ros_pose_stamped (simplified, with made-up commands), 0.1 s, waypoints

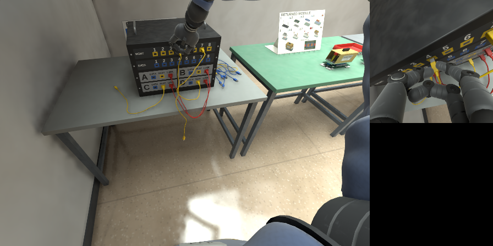R 953 -191 1073, 59 17 -79, -35 -83 -44, 0, tips 0 -6 169, 15 19 177, -15 -25 119. Base. Head -14 46. Camera 134 -25 1415, 67 -16 -73, -24 -97 0
pose: {position: {x: 0.9534, y: -0.1914, z: 1.0732}, orientation: {x: -0.915, y: 0.240, z: -0.280, w: 0.166}}
gripper: {position: 0.0000}
thumb: {thumb_x: 0.0000, thumb_y: -0.0056, thumb_z: 0.1693}
index: {index_x: 0.0152, index_y: 0.0190, index_z: 0.1766}
middle: {middle_x: -0.0152, middle_y: -0.0251, middle_z: 0.1187}
base: {forward: 0.0000, left: 0.0000, turn_left: 0.000}
head: {pan: -0.239, tilt: 0.806}

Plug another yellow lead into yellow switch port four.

pose: {position: {x: 0.9552, y: -0.1909, z: 1.0732}, orientation: {x: -0.915, y: 0.239, z: -0.282, w: 0.159}}
thumb: {thumb_x: 0.0000, thumb_y: 0.0089, thumb_z: 0.1596}
index: {index_x: 0.0152, index_y: 0.0000, index_z: 0.1696}
middle: {middle_x: -0.0152, middle_y: -0.0252, middle_z: 0.1187}
base: {forward: 0.0000, left: -0.0001, turn_left: -0.001}
head: {pan: -0.238, tilt: 0.806}
